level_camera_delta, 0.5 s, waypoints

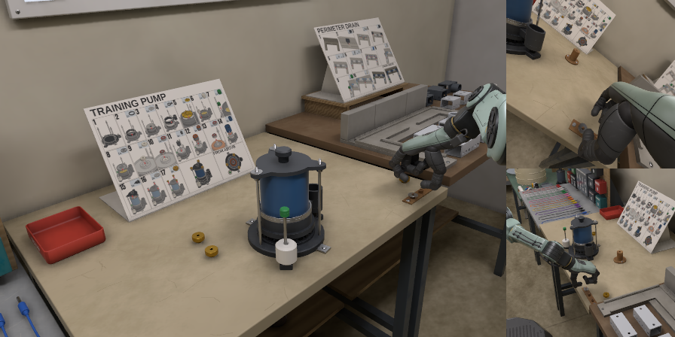R 378 477 926, -3 100 3, -66 -4 75, 18, tips 22 30 129, 23 82 130, 8 52 89, -13 49 80. Base. Camera 516, -2 40 91, 100 6 0

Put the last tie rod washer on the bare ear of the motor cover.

R499533499501500499501t500500500i500500500m500500499r500500500
